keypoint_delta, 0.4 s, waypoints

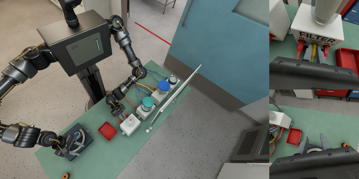R -285 849 60, 55 81 -18, -32 0 -95, 40. L -31 1026 307, 51 68 -52, -70 -2 -71, 16. Base. Camera 1077, 5 87 50, 100 -6 0

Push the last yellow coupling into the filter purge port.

R501501498500500500500501500 L523494483503508513480508490 B500500500
